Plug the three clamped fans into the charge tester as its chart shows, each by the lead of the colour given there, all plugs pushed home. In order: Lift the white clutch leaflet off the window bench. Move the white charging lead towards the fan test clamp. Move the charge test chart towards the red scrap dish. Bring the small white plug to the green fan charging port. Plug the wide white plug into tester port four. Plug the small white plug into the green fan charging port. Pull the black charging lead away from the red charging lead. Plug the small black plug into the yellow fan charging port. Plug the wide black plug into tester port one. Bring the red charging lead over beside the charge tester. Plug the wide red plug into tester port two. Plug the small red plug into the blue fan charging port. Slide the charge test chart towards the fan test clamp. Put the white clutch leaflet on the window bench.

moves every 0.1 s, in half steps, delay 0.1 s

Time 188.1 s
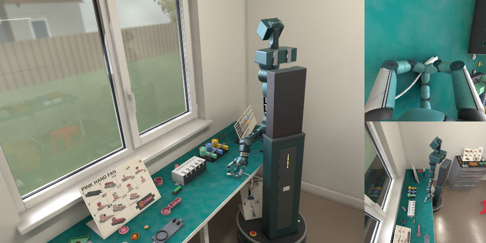C522 R558763634440580503464470588001t500491635i505503633m491505635e639691680

R498492499
R498476499t500510493i491495493m512493490
R500460500t500508495i493496495m510494492
R502460501
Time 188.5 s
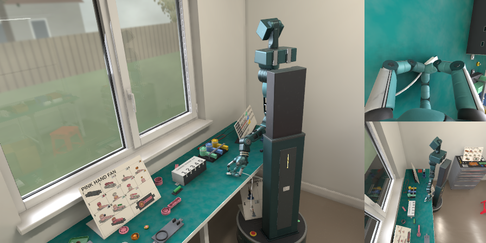C522 R557761633440580503464470588001t500491636i505503634m491505636e639691681

R500470500
R498482499
R498492499
hold
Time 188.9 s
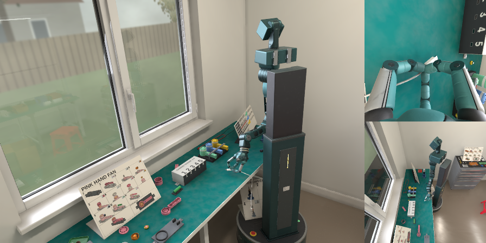C522 R558755633440580503464470588001t500490636i505503634m491505636e641690682

hold
hold
hold
R498492499501498503500
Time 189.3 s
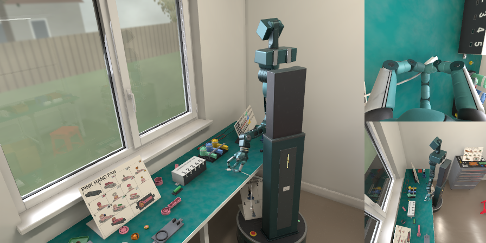C522 R558754633440580503464470588001t500490636i505503634m491505636e641690682

R496484499504496508500
R496472499508492513500
R496460499511490518500
R496444499514488526500
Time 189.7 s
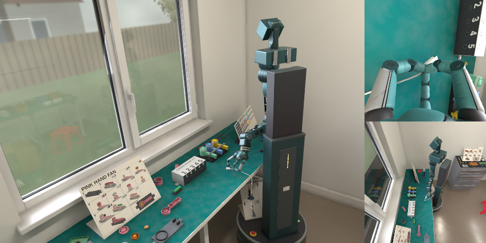C522 R557751633436577504463465586001t500490636i505503634m491505636e642690683

R492428497514488532500
R491414497513490536500t500509494i492496494m511494491
R488402498511492537500t500510493i491495492m512493490
R488396498507494536500t500511492i490494491m514492488
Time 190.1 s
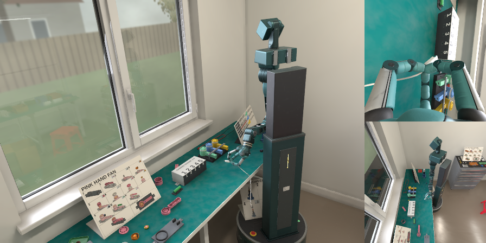C522 R555738633422563504465451580001t500490636i505503634m491505636e645689688

R488392498502496532500t500512492i489494491
R487390500500500530500
R489390501499500529500
R489388501497500533500
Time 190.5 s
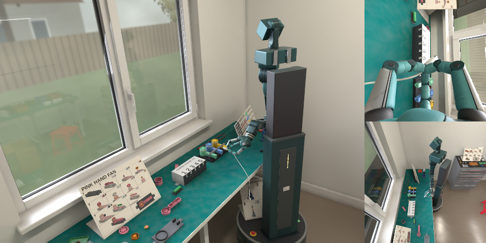C522 R552711632408538503478439576001t500491636i505503634m491505636e646688692

R490388505498500537500
R491390508498502544500
R493390508498502548500
R492390510498502550500
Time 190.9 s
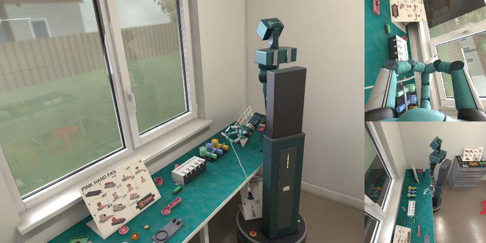C522 R550686633401512503495437578001t500491636i505503634m491505636e646688694

R490394511498504550500
R488402523500510544500
R486414535501518534500
R481426549502528526500
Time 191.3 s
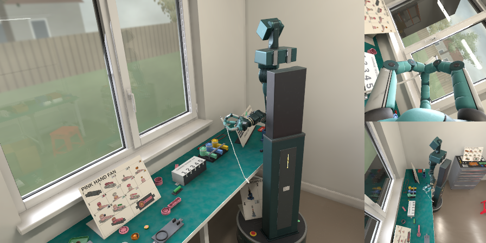C522 R548664636402480505516440578001t500491636i505503634m491505636e646688694

R479440562502534520500t500511493i490494492m513493489
R478454571501538511500t500512492i489494491m514492488
R479468573499540504500t500512491i489493490m515491487
R483478564500536500500t500513491
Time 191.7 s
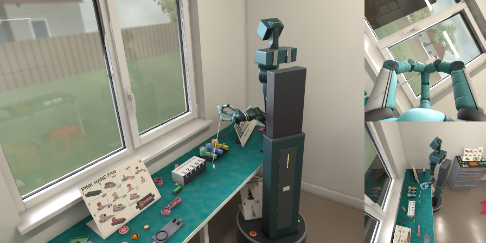C522 R544649648410463525543444571001t500491636i505503634m491505636e643689689

R487486551500530500500
R492492535500522500500t500511493i490494492m513492489
R495496521500512500500t500509494i492496494m511494491
R497498509498506499500
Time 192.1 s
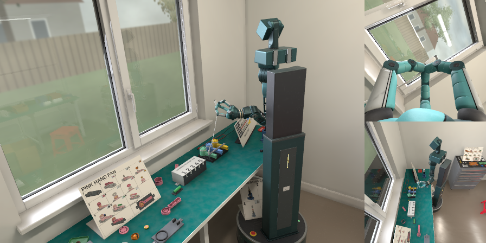C522 R541644662420462547560444557000t500491637i505503635m491505637e639690683

Rt500510494
hold
hold
hold
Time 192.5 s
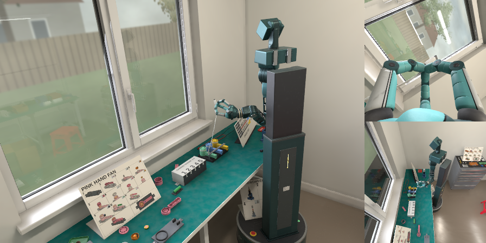C522 R541644663422463550562444556000t500491637i505503635m491505637e638691682

hold
hold
hold
hold
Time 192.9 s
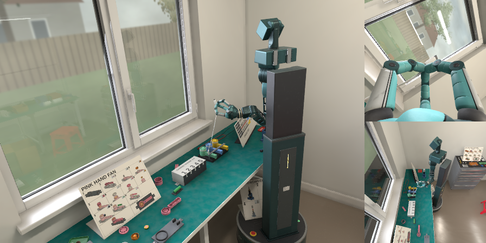C522 R541644663422463550562444556000t500491637i505503635m491505637e638691682

hold
hold
R496498505499502502500
R490498511497506503500
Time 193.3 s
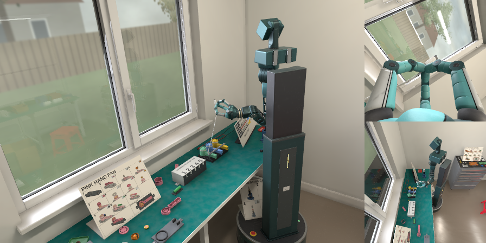C522 R541644663421463550562444556000t500491637i505503635m491505637e638691682

R480498521497510503500
R473498529497514501500
R466494539497518501500
R459490547500520500500
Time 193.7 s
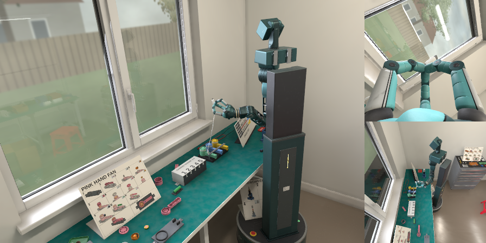C522 R537643668426462556566447552000t500491637i505503635m491505637e636691679

R455484550501520498500
R455476550501518496500t500510493i491495492m512493490
R462468544503512497500t500511492i490494491m514492489
R469464536503508497500t500513491i488493490m515491487
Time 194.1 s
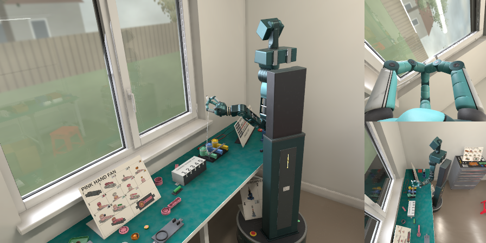C522 R528640679435463566573446542000t500491637i505503635m491505637e626691673

R479464525t500512492i489494491m514492488
R486466516501502498500t500510493i491495493m512493490
R492474510
R496482505
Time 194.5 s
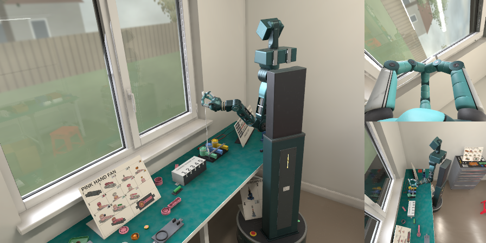C522 R523633684437463568574444538000t500491637i505503635m491505637e616690670

hold
R500498500
hold
hold
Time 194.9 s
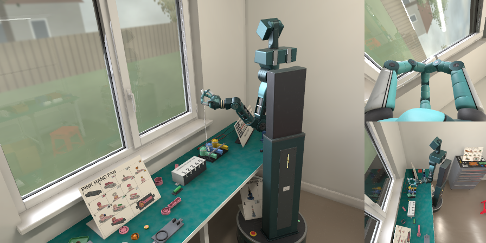C522 R522630685437463568574444538000t500491637i505503635m491505637e614689669

hold
hold
hold
hold
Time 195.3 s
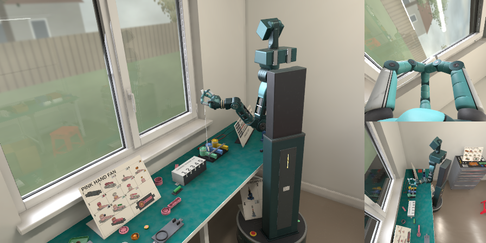C522 R522630685437463568574444538000t500491637i505503635m491505637e614689669

hold
hold
hold
hold
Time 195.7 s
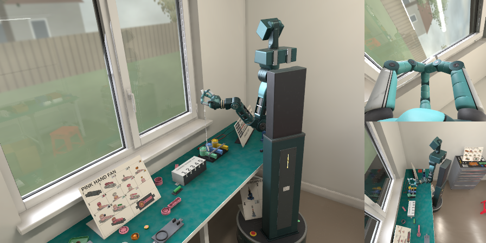C522 R522630685437463568574444538000t500491637i505503635m491505637e614689669

hold
hold
hold
hold
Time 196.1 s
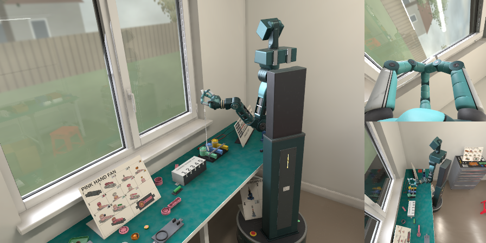C522 R522630685437463568574444538000t500491637i505503635m491505637e614689669

hold
hold
hold
R503500497
R505502491
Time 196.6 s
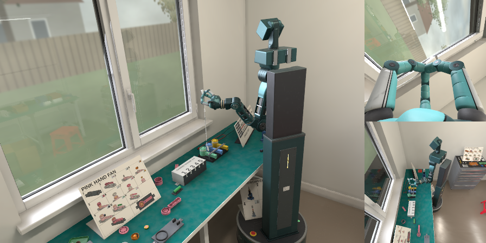C522 R522630685437463568574444538000t500491637i505503635m491505637e614689669

R509506486
R513510479
R516512472500498500500
R520516467
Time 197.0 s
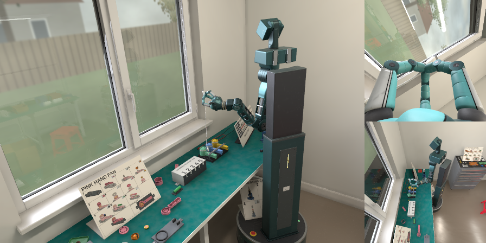C522 R524632682437463568574444538000t500491637i505503635m491505637e616690669

R522520461500494500500
R522524459500490500500
R524528462499486502500
R526532462500480500500
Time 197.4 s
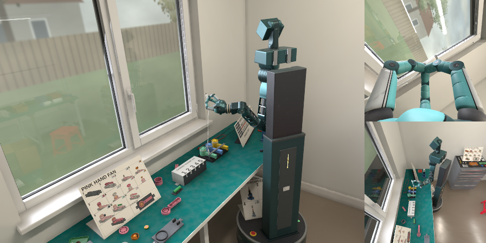C522 R529636673433463564571444542000t500491637i505503635m491505637e622691670

R527536463500472500500
R530540462500468500500
R537544460502464501500t500511493i491495492
R544550458504462501500
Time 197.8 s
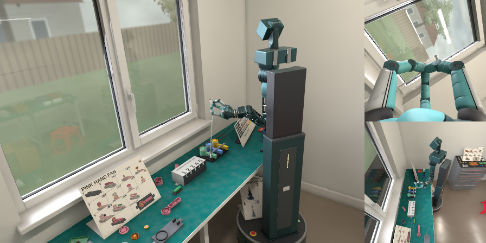C522 R535645664421463549561444556000t500491637i505503635m491505637e634691678

R551554456504462499500
R555556455505462497500t500512491i489494490m514492488
R555556455500464494500t500513490i488493489m515491486
R552554459495466490500i487493488m516491486
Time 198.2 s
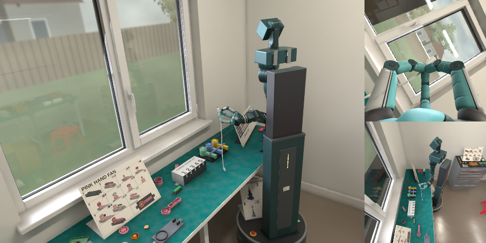C522 R546657653410463523542442570000t500491637i505503635m491505637e651687693

R544550462490468486500
R541546465484470480500
R536544464477476473500
R529544463475480468500t500512491i489493490m515492487
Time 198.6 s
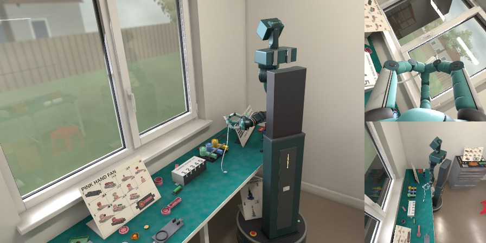C522 R556668645403477504517446582000t500491637i505503635m491505637e658681705

R519550462477486463500t500512492i490494491m513492488
R512556458481490458500t500512491i489493490m515492487
R506562451484494454500t500510493i491495493m512493490
R498568449487496451500t500511492i490494491m513492489
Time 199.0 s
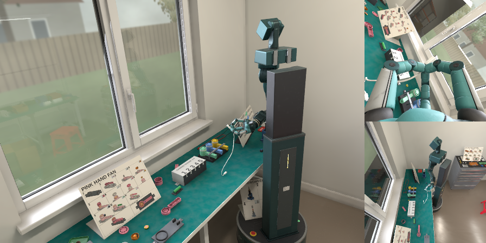C522 R559680636400506497495459591000t500491637i505503635m491505637e653681708

R490572450490498450500t500512491i488493490m515492487
R482572454491500451500t500514490i487493488m516491485
R476570460498504455500
R470566464505506461500
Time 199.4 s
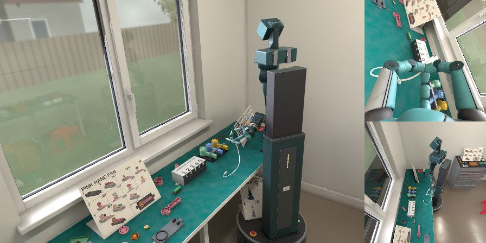C522 R557697625409541495482470594000t500491637i505503635m491505637e647687696

R465562471513508467500
R463558477522508472500
R459554484527508475500
R455554489527508475500
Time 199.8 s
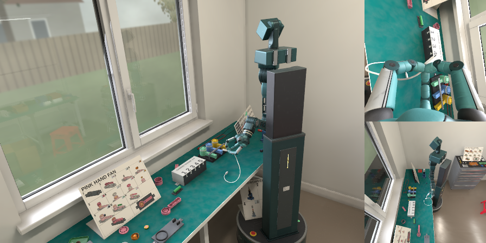C522 R551709620419559505480465592000t500491637i505503635m491505637e635691680

R451554494524510474500
R446556498517512474500
R441558507506518475500
R440558515500524477500
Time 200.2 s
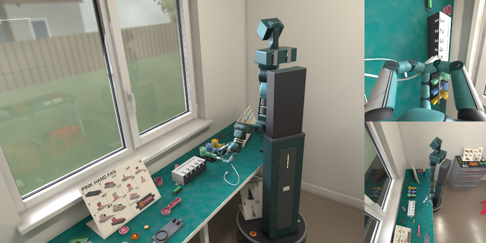C522 R539723619435572523479453586000t500491637i505503635m491505637e621690666

R439556526498530482500
R438554534498536489500
R443550538497538495500
R449548538498538499500
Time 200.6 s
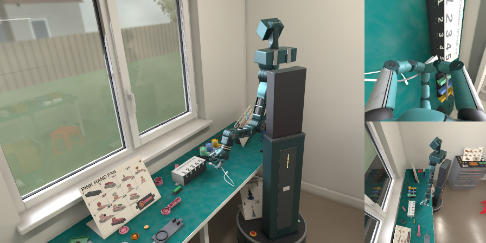C522 R526736626451579537496456590000t500491637i505503635m491505637e608687659

R459546535497530501500
R466544531499522502500
R475542523500514500500
R485538514500508500500
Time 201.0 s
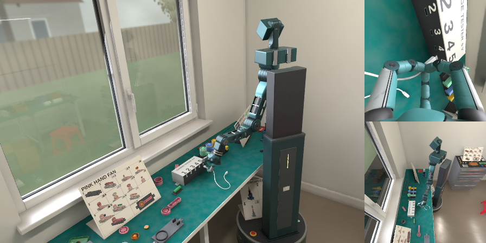C522 R517746633460580546515457589000t500491637i505503635m491505637e600683656

R491532508
R494522504t500512491i489494490m514492487
R497516503t500510493i491495492m512493490
R499510502
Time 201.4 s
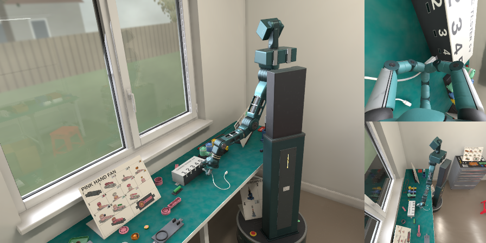C522 R515752635461580547517456588000t500491637i505503635m491505637e596681655

R500504500
hold
hold
hold
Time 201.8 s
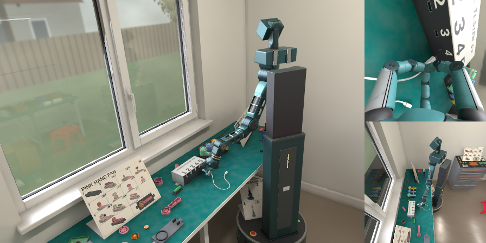C522 R515753635461580546517457588000t500491637i505503635m491505637e595681655

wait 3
R498500499
R496500501
R492498504502500501500
R490498505503502499500
